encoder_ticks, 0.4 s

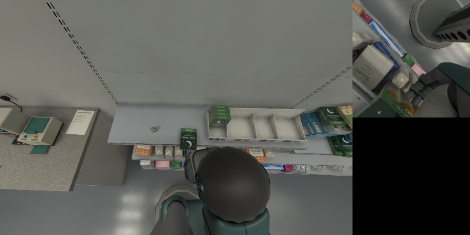R joints -99 41 138 -25 -171, 11 425 120, -5 89 -46, -5 -46 -89, 36, tips 15 21 124, 21 72 125, 4 72 126. Torso joints 938. Base. Head 90 62. Camera -60 238 890, 0 47 -88, 100 0 0
919,2517,3613,1765,103,36,15,21,124,21,72,125,4,72,126,938,0,0,2048,3071,2753

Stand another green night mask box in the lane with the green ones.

930,2526,3547,1822,102,37,15,21,124,21,73,125,4,72,126,938,0,0,2048,3070,2753
